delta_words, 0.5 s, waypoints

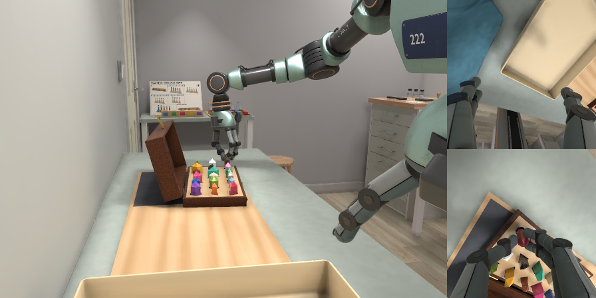R 10 273 1144, 10 99 -9, 73 -14 -67, 7, tips 0 -13 145, 12 11 146, -12 12 146. L 161 159 255, -4 97 26, -64 -22 74, 126, tips 0 75 145, 12 -74 147, -12 -74 147. Base. Camera 348, 0 21 98, 100 0 0

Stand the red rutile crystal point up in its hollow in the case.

R down 20 tipaway 0 close 7t500506498i500495498m500497499 L near 1 cw 1 B500501500
